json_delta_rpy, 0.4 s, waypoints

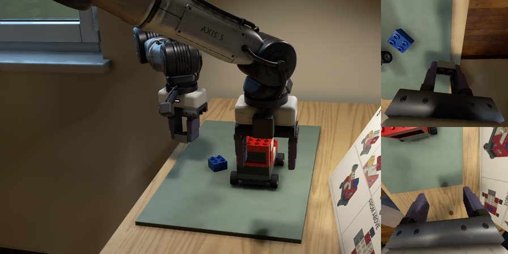R 555 -190 137, -1 4 -100, 97 22 0, 73. L 289 1 65, 0 0 -100, -100 0 0, 31. Base. Camera 842 -959 537, -45 81 -38, 88 47 -6

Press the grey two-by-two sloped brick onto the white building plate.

{"right": {"position": {"x": -49.0, "y": 105.8, "z": 3.2}, "rotation": {"roll": 18.2, "pitch": 4.4, "yaw": 0.1}, "grip": 0.21}, "left": {"position": {"x": 91.6, "y": 30.4, "z": 54.6}, "rotation": {"roll": 0.4, "pitch": -0.1, "yaw": 6.5}, "grip": 0.19}, "base": {"forward": 0.1, "left": 0.0, "turn_left": 0.0}}
